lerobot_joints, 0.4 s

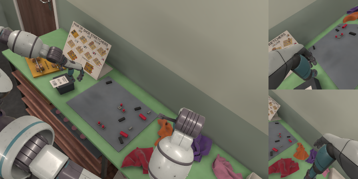R joints 30 67 47 108 75 -111 1, 465 -674 457, 0 0 -100, 100 0 0, 119, tips 21 -14 152, 30 130 154, 6 130 155. L joints 121 46 -115 111 -116 41 -129, 703 85 138, -6 -5 -100, -87 49 3, 16, tips 21 -40 153, 34 -76 155, 9 -76 155. Torso joints 484. Base. Camera -159 -657 1303, 64 23 -74, 46 -88 13
{"right_j1.pos": 30.3, "right_j2.pos": 67.0, "right_j3.pos": 47.3, "right_j4.pos": 107.8, "right_j5.pos": 74.9, "right_j6.pos": -110.6, "right_j7.pos": 0.5, "right_grip.pos": 100, "right_thumb_x.pos": 21.3, "right_thumb_y.pos": -13.6, "right_thumb_z.pos": 151.9, "right_index_x.pos": 29.9, "right_index_y.pos": 129.6, "right_index_z.pos": 153.6, "right_middle_x.pos": 5.7, "right_middle_y.pos": 130.3, "right_middle_z.pos": 154.5, "left_j1.pos": 121.1, "left_j2.pos": 45.8, "left_j3.pos": -114.9, "left_j4.pos": 111.3, "left_j5.pos": -116.3, "left_j6.pos": 41.2, "left_j7.pos": -128.6, "left_grip.pos": 13, "left_thumb_x.pos": 21.2, "left_thumb_y.pos": -39.9, "left_thumb_z.pos": 153.0, "left_index_x.pos": 33.9, "left_index_y.pos": -75.8, "left_index_z.pos": 154.8, "left_middle_x.pos": 9.2, "left_middle_y.pos": -76.1, "left_middle_z.pos": 154.8, "t1.pos": 484.1, "forward.pos": 0.0, "left.pos": 0.0, "turn_left.pos": 0.0}

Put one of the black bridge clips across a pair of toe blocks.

{"right_j1.pos": 30.3, "right_j2.pos": 67.1, "right_j3.pos": 47.2, "right_j4.pos": 107.9, "right_j5.pos": 74.9, "right_j6.pos": -110.5, "right_j7.pos": 0.7, "right_grip.pos": 100, "right_thumb_x.pos": 21.2, "right_thumb_y.pos": -13.5, "right_thumb_z.pos": 151.9, "right_index_x.pos": 30.0, "right_index_y.pos": 129.5, "right_index_z.pos": 153.6, "right_middle_x.pos": 5.7, "right_middle_y.pos": 130.2, "right_middle_z.pos": 154.5, "left_j1.pos": 121.1, "left_j2.pos": 46.0, "left_j3.pos": -114.9, "left_j4.pos": 111.2, "left_j5.pos": -116.2, "left_j6.pos": 41.1, "left_j7.pos": -128.8, "left_grip.pos": 13, "left_thumb_x.pos": 21.2, "left_thumb_y.pos": -39.3, "left_thumb_z.pos": 152.7, "left_index_x.pos": 33.9, "left_index_y.pos": -75.8, "left_index_z.pos": 154.8, "left_middle_x.pos": 9.1, "left_middle_y.pos": -76.0, "left_middle_z.pos": 154.9, "t1.pos": 484.1, "forward.pos": -4.3, "left.pos": -35.2, "turn_left.pos": 0.0}
